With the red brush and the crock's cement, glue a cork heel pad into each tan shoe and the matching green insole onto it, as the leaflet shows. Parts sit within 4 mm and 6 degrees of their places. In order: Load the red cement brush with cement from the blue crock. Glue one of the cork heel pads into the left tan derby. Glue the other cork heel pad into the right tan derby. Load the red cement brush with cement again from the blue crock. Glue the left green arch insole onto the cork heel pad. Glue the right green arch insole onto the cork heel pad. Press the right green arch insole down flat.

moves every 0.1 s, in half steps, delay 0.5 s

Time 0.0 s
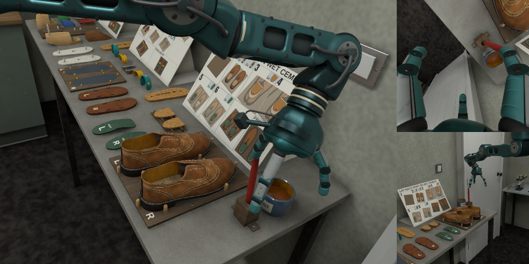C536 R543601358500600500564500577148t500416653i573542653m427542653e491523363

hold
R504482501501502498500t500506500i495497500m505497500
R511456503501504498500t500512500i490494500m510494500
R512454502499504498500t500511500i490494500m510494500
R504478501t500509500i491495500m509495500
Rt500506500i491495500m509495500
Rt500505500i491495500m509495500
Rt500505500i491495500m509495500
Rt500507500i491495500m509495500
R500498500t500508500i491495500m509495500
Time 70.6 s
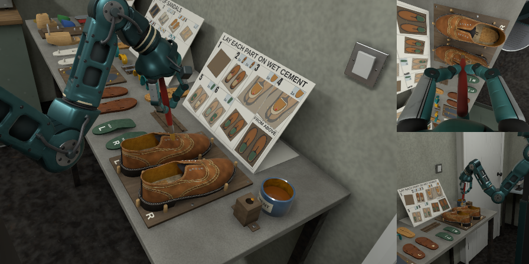C536 R480596413517598510406519472009t500487651i511506651m488507652e433595368

R495502503499498502500i472486479
Ri472486479
Ri472486479
R500500500i472486479
R500508500i472486479
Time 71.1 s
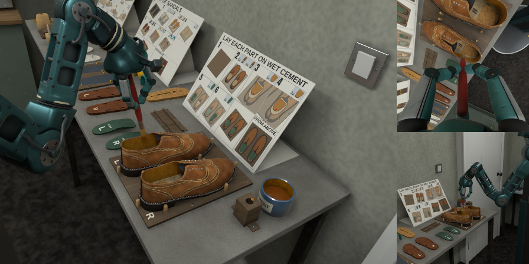C536 R465599419515598509412518456009t500487651i511506651m488507652e426597368

R501520502i472486479
R505538506501498498500i471486479
R506554508i471486479
R504560507i471486479
R503556505i471486479
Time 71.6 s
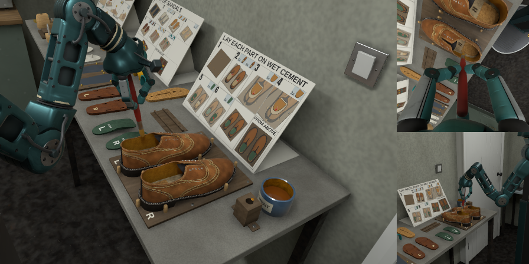C536 R465600419514599509412517456009t500487651i511506651m488507652e426597367

R501542502i471486479
R498524499i471486479
R485508493499500504500i471486479
R470500487496500505500i471486479
R465496479496500507500t499522487i471486479
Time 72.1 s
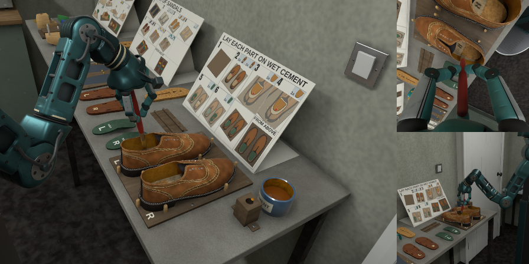C536 R467612421515598509412518456009t500487651i511506651m488507652e423601360

R468496476495500509500t499522487i471486479
R479498473495500509500t499522487i471486479
R494498471t499522487i471487479
R512500474t499522486i471487478m529483476
R524502484501500498500t499522486i471487478m529483476
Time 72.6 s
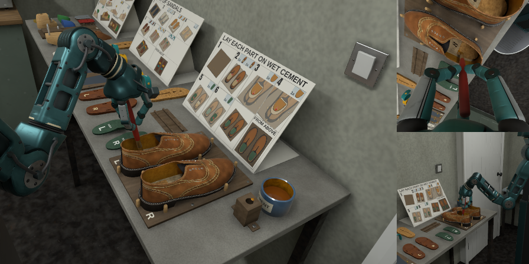C536 R461615417511599507412514455009t500487651i511506651m488507652e421602358

R532504499502500494500t499522487i471487479
R536504511502500492500t499522487i471487479m529483477
R538506520505500491500t499522487i471487479
R534504525505500491500t499522486i471487479
R520494518t499522486i471487479
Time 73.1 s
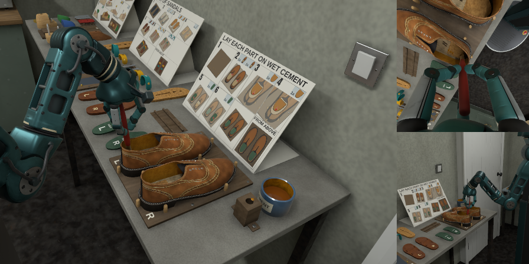C536 R461615412509599506411511455009t500487651i511506651m488507651e421603355

R508480509t499522486i471487479
R498452501t499522486i471487479
R493432496501502498500t499522486i471487479
R499430481502506501500t499522486i471487479
R511446464502510501500t499522486i471487479
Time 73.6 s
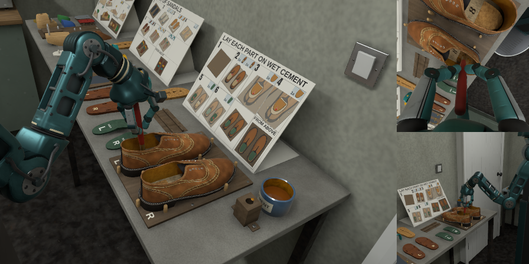C536 R469615416515599509412517456009t500487651i511506651m488507651e423602356

R533468439501518502500t499522486i471487479
R548488423503524503500t499522486i471487479
R553502414503524503500t499522486i471487479
R551510421504522501500t499522486i471487479
R540528443502518501500t499522486i471487479
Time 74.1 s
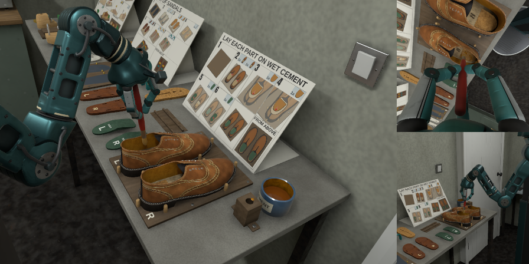C536 R470600412515598510410518459009t500487651i511506651m488507651e427599363

R526548470500512500500t499522486i471487479
R514564494t499522486i471487479
R507566504500502500500t499522486i471487479
R503552505t499522486i471487479
R498530501500500500500t499522486i471487479
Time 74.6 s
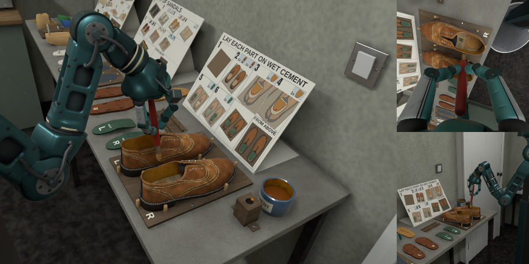C536 R482602393515598510404517478009t500487651i511506651m488507651e431601354

R483512493498500501500t499522486i471487479
R471500485496500505500t499522486i471487479
R465496479495500509500t499522486i471487479
R468496476495500509500t499522487i471487479
R481498473496500507500t499522487i471487479
